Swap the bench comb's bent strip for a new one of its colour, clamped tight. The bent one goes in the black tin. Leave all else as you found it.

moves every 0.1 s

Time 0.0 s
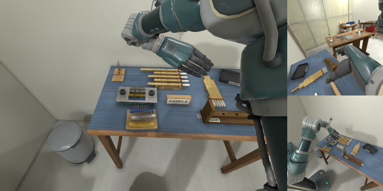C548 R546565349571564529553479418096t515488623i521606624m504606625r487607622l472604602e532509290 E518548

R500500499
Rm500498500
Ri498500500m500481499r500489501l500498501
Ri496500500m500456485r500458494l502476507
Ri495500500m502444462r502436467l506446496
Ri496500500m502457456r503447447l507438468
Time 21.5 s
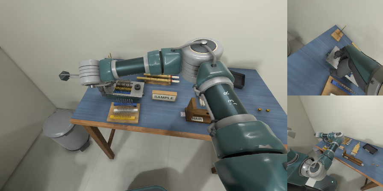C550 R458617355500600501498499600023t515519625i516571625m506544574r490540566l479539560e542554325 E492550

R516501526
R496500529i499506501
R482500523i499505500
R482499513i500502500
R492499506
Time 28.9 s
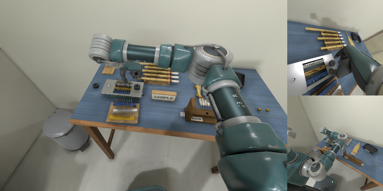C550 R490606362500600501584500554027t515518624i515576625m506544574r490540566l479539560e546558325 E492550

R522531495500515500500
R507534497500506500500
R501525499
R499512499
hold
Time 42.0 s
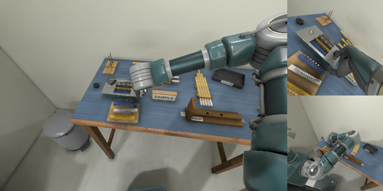C550 R497617351500600501493499600021t515519624i517568625m507543574r490540566l479539560e574538317 E492550

R516501527i498505500
R495502529i498508501
R479501521i498510501
R471499502i499506501
R474498485i500503500
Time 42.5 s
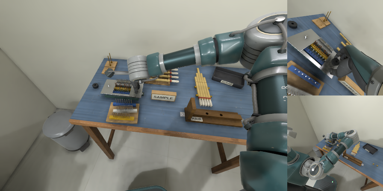C551 R491617358500600500493500600026t515520624i514578626m507543574r490540566l479539560e570538317 E492550

R489499474i501499500
R505500472
R521500482i501495500
R529501495
R526501514i498499500
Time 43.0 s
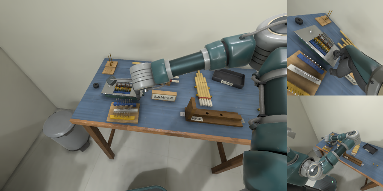C550 R497617351500600501493499600022t515519624i516569625m507543574r490540566l479539560e575538317 E492550

R514501527i498505500
R494501529i499507501e490499504
R480500521
R482498512
R493498507
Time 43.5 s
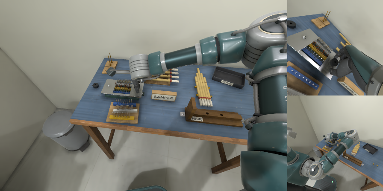C550 R494617361500600500493500600025t515519624i515575626m507543574r490540566l479539560e571538317 E492550

Ri500499500
hold
R499500499
Rt500505500i500494500
hold
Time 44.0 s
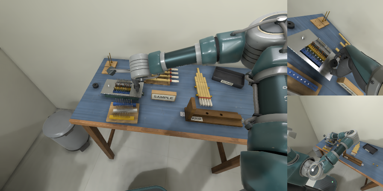C550 R494617362500600500493500600021t515521624i515572626m507543574r490540566l479539560e571538318 E492550

Ri500493500
Rt500504500i500493500
Rt500504500i500493500
Rt500504500i500495500
Rt501507498i502491497r500500499l500500499
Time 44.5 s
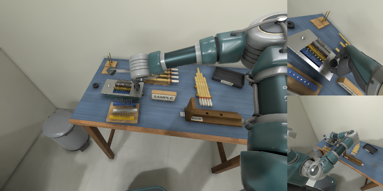C550 R494617362500600500493500600015t515525625i515566626m507543574r490540566l479539560e571538318 E492550

Rt502515496i503484494m500500497r500500497l501501498
Rt502521493i504477491l501500497
Ri503479493m500500497r500500497l501501497
Rt502521494i503479493m500500497r500500497
Rm500500497r500500497l501500498
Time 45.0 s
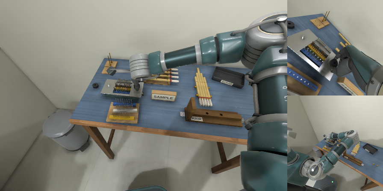C550 R494617362500600500493500600013t515526624i515565625m507543570r490540562l479540556e571538318 E492550

Rm500500497r500500497l500500498
Rm500500497r500500497l500500498
hold
Rm500500497r500501497l500501498
R499498499
R499496499
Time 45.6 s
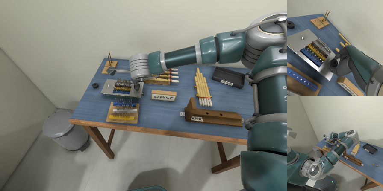C550 R494617362500600500493500600013t515526624i515565625m507543565r490541558l479540552e571538317 E492550

Rm500501498r499501499l500501499
hold
hold
R500493499r500501499l500501499
R501488496
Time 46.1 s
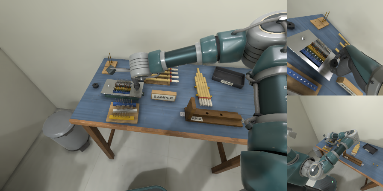C550 R494616362500600500493500600013t515526624i515565625m507544563r490542557l478542551e571537317 E492550

R507487482
R515491467
R521497458
R522503455
R522509455
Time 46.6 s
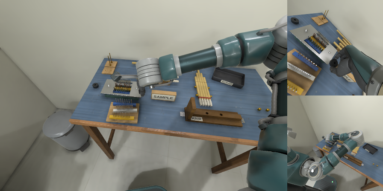C550 R501612347500600501493499600013t515526624i515565625m507544563r490542556l478542551e581535312 E492550

R520513457e520505490
R516523464e514510495
R511531474
R506530486
R502522495
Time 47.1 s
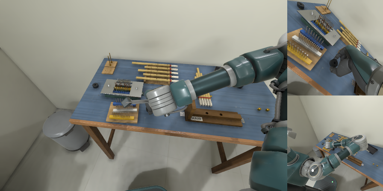C550 R509624332500600500493500600013t515526624i515565625m507544563r490542556l478542551e586541311 E492550

R499514499
R498508500t501516496i503484495
R499504499t500505499i501494499
Rt500499500i500501500
R500501499t500499500
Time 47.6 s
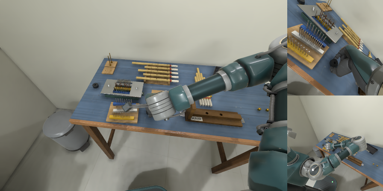C550 R509628332500600500493500600015t515525624i515566626m507544563r490542556l478542551e585544312 E492550

Rt500498500i500502500
Rt500498500i500502500
Rt500494500i500507500m500500502r500499501l500499501
Rt500494500i500509500m500499506r500497503l500500503
Rt500496500i500509499m500498507r500498506l500499504
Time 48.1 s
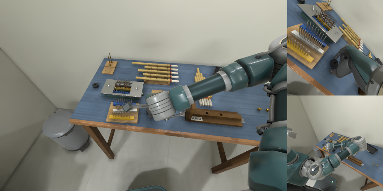C550 R509628331500600500493500600025t515519624i515574625m507544567r490540558l478542553e586544312 E492550

Rt500499500i500506499m499499507l501498506
Ri500501500m499500505
Ri500498500m499501504r500500502l500499502
Ri500497501r500500502l500500502
Rr500500502
Rr500500502l501499502
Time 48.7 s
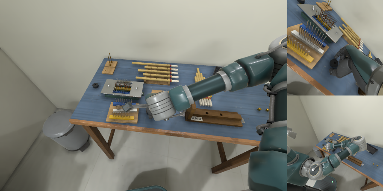C550 R509628331500600500493500600025t515519624i515575626m506543574r490540564l478540559e586544312 E492550

Ri500499500r500500502
R499493499r500500502
R499480499
R498466501500503500500t500495500i500505500
R497456504500508499500t501489500i500511500
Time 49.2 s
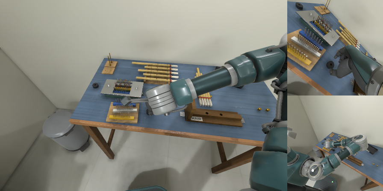C550 R509619332500600500496500600028t515517624i515577626m506544574r490540566l479539560e587540310 E492550

R494459510500516499500t501486500i500514500e486473501
R490472517501525499500e470479511
R488487523501532499500t500494500
R488496524501534499500
R488499524501535499500
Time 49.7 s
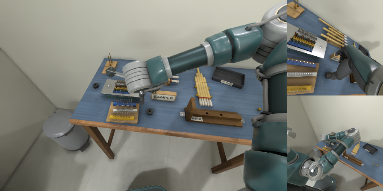C550 R504609342502600501543498590047t515504624i515589626m506544574r490540566l479539560e572532315 E492550

R488499524502534498500
R488499524502534498500
R488499524501534499500e461505510
R488499524501534499500e458498506
R488499524502534499500e457501505
